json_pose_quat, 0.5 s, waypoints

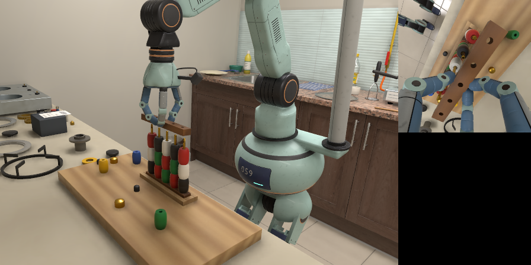R 468 5 227, 0 1 -100, 100 0 0, 19, tips 0 -24 146, 8 11 142, -9 11 142. Base. Camera 909 625 450, -64 -70 -31, -74 67 4
{"arm": {"position": [0.468, 0.005, 0.227], "rotation": [0.004, -0.708, -0.706, -0.002], "gripper": 0.019, "thumb": [0.000, -0.024, 0.146], "index": [0.008, 0.011, 0.142], "middle": [-0.009, 0.011, 0.142]}, "base": [0.000, 0.000, 0.000]}

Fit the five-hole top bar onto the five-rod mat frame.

{"arm": {"position": [0.467, 0.000, 0.226], "rotation": [0.002, -0.708, -0.706, 0.001], "gripper": 0.003, "thumb": [0.000, -0.015, 0.143], "index": [0.010, 0.006, 0.142], "middle": [-0.011, 0.006, 0.142]}}
